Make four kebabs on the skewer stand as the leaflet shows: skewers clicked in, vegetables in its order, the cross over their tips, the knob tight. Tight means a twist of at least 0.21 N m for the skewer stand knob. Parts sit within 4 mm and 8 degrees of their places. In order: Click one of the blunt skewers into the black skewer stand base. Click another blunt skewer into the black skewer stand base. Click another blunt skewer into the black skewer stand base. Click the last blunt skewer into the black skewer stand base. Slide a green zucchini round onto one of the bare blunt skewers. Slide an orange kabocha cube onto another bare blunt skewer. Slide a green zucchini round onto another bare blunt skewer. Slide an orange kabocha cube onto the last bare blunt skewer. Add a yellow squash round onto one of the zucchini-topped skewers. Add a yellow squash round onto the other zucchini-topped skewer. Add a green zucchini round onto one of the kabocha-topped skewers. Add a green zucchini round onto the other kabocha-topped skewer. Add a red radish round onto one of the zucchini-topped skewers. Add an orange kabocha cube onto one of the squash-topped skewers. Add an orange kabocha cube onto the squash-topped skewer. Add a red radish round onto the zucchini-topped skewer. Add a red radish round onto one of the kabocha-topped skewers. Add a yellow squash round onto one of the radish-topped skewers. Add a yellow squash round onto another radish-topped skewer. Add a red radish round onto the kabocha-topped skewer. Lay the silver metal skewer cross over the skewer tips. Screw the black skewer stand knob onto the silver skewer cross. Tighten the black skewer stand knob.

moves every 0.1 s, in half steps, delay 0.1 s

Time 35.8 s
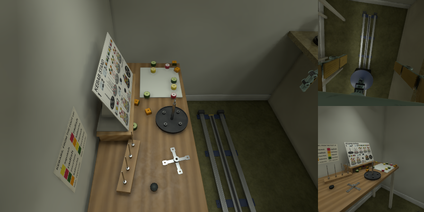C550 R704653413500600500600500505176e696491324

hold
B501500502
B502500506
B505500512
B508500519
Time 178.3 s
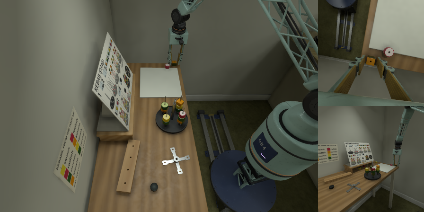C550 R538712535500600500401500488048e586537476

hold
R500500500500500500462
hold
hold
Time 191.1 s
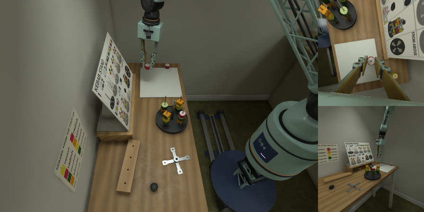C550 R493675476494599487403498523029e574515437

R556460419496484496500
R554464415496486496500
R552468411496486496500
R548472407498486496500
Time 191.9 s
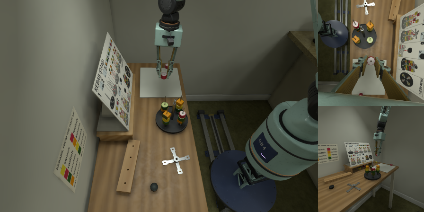C550 R516662439498599487400498502029e591493413

R508520408496486496500
R496528422496488498500
R491526446496492500500
R491518466496494500500
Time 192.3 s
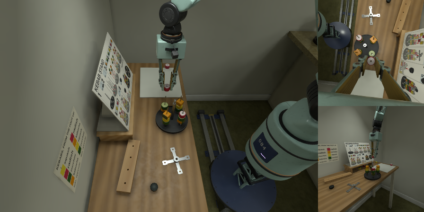C550 R519664422501599487400500494029e589491404

R496510486
R498504496498500500500
R500500500
hold
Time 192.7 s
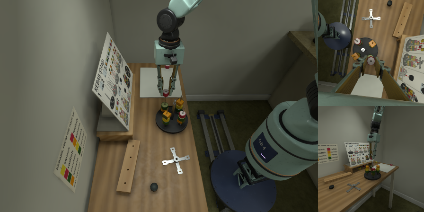C550 R517667415502599485400500490029e587493403

R500502500
R500510500
R500520502
R500528502
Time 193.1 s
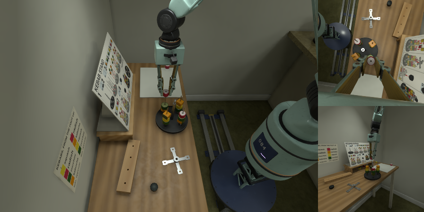C550 R517668415502599485400500491029e586493403

R502532500
R500542500
R498554500
R498558500
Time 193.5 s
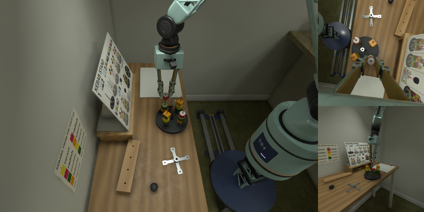C550 R518675416502599485400500490029e582496405

R498552500
R498540500
R500526500502500502518
R498514500
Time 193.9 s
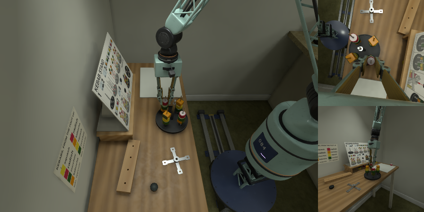C550 R518685416502599485400501490029e575502408

hold
hold
hold
hold
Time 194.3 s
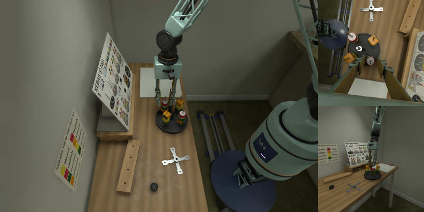C550 R517688416501599485400500490047e574503408

hold
hold
R500484502
R500468506500502500500
